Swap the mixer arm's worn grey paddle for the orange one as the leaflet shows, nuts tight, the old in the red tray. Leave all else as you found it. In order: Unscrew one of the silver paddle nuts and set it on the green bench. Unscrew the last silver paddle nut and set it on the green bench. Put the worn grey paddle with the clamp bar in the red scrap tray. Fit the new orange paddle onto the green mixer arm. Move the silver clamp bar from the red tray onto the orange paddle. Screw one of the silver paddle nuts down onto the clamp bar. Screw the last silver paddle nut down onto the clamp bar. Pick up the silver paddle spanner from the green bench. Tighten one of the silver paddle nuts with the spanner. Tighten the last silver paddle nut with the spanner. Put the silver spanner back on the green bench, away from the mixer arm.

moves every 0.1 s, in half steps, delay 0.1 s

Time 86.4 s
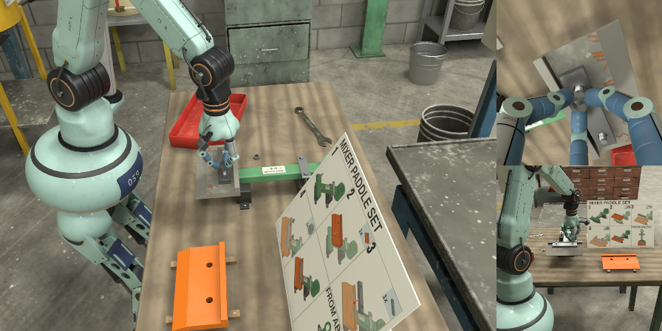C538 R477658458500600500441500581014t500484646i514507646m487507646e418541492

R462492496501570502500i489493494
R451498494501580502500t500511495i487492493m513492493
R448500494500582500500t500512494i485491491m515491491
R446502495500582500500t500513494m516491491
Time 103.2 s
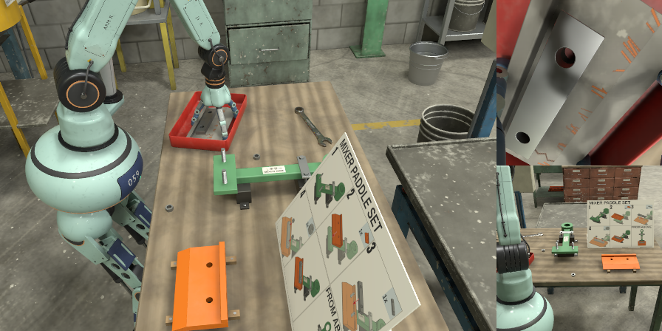C538 R466690547495600501597506478142t500420648i569547645m429548644e436551524

Rt500487493i503490501m497489501
Rt500480488i507493499m494491499
Rt500481487i511498495m491496496
R500502500t500489492i510509493m494508496
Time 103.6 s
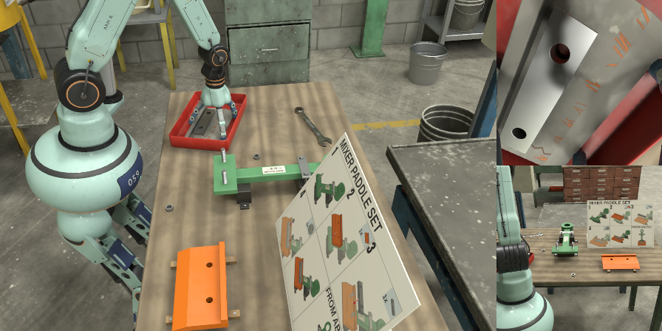C538 R466690547495600501597506478142t500404640i573540645m426538644e436551523

Rt500502501i503508497m499508498
Rt500507505i499503501m501505501
Rt500508505i497499503m501500502
Ri498497502
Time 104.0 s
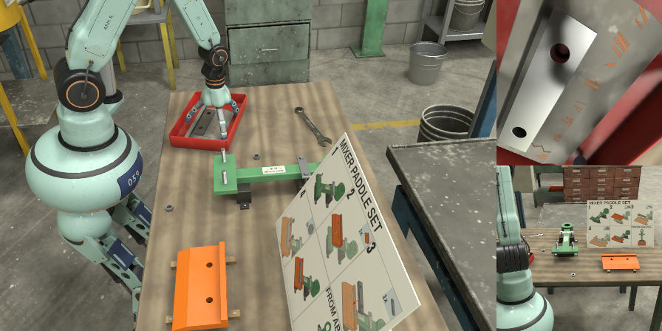C538 R466690547494600501597506478142t500403639i578547642m422547642e436551524

Rm501498501
hold
hold
R500478500
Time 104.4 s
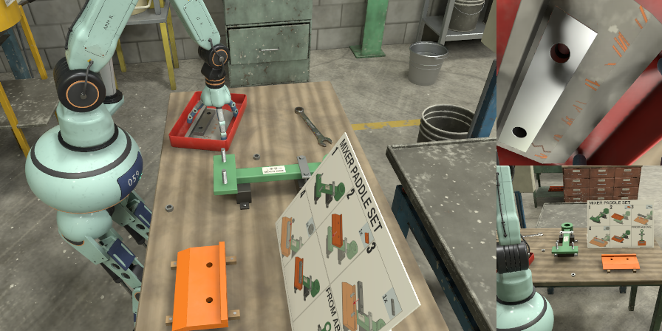C538 R466690547494600501597506478142t500407641i577545643m423545643e436551524

R499452498
R498430494500504500500
R498420484499508498500
R498422457496522495500
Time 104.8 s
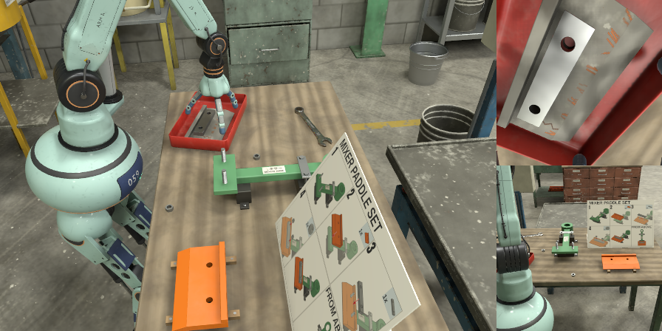C538 R466679546495600501597505476142t500407641i577545643m423545643e429546520

R494434425494540492500
R492442399493554488500
R491448384494560485500
R490448377495564484500
